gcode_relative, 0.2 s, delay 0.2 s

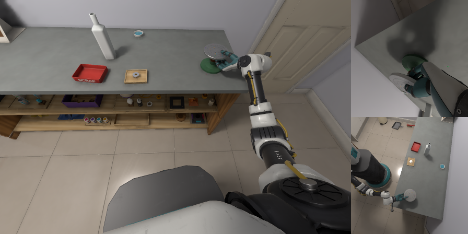R 699 -433 101, 94 31 14, 15 1 -99, 7, tips 15 41 124, 21 64 125, 4 64 125, -13 62 121, -27 61 110. Base. Camera 140 -23 512, 48 -14 -87, -23 -97 3

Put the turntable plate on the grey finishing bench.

G91 G1 X0.6 Y-0.3 Z10.8 A0.0 B0.0 C0.0 S0.0
